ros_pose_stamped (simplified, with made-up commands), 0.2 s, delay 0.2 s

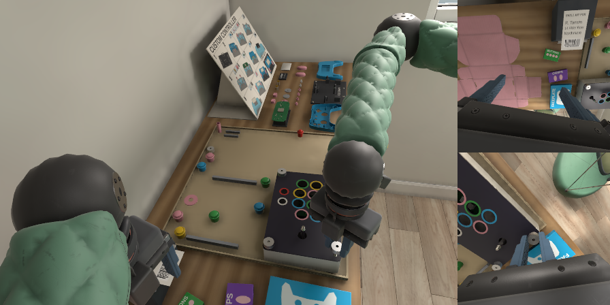R 568 88 890, 0 0 -100, -97 24 0, 22. L 742 394 1044, 0 0 -100, 0 -100 0, 110. Base. Camera 514 461 1447, 46 -61 -65, -84 -52 -11
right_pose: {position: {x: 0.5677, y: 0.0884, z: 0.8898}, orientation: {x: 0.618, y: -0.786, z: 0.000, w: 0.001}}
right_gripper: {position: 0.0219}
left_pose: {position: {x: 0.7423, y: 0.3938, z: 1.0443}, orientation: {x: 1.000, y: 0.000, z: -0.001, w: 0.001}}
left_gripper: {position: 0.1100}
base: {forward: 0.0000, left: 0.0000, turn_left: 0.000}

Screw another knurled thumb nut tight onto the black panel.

right_pose: {position: {x: 0.5669, y: 0.0881, z: 0.8856}, orientation: {x: 0.616, y: -0.787, z: -0.001, w: 0.001}}
right_gripper: {position: 0.0000}
left_pose: {position: {x: 0.7415, y: 0.3936, z: 1.0431}, orientation: {x: 1.000, y: 0.000, z: 0.000, w: 0.000}}
base: {forward: 0.0001, left: 0.0000, turn_left: 0.000}
